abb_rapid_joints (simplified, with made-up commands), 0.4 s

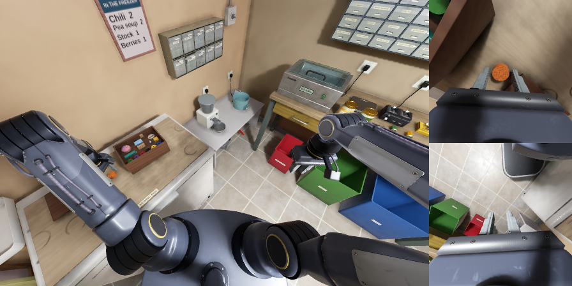R joints -11 -11 -12 121 -24 70 7, 291 -289 263, 0 0 -100, 0 100 0, 27. L joints 35 37 -23 89 2 40 32, 350 562 32, 0 0 -100, -100 9 0, 49. Torso joints 581. Base. Head 2 53. Camera 46 4 737, 60 2 -80, 4 -100 0
T_ROB_R: MoveAbsJ [-10.6,-10.9,-12.0,121.2,-23.7,70.5,7.1], v10, fine, tool0;
T_ROB_R: g_MoveTo 27.2;
T_ROB_L: MoveAbsJ [34.7,37.3,-22.9,89.3,1.9,39.9,31.9], v10, fine, tool0;
T_ROB_L: g_MoveTo 49.1;
Set_torso [581.5];
Set_base [0.0,0.0,0.0];
Set_head [2.1,53.1];

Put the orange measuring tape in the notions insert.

T_ROB_L: MoveAbsJ [35.1,37.1,-22.6,89.4,2.2,39.6,31.5], v10, fine, tool0;
T_ROB_L: g_MoveTo 33.1;
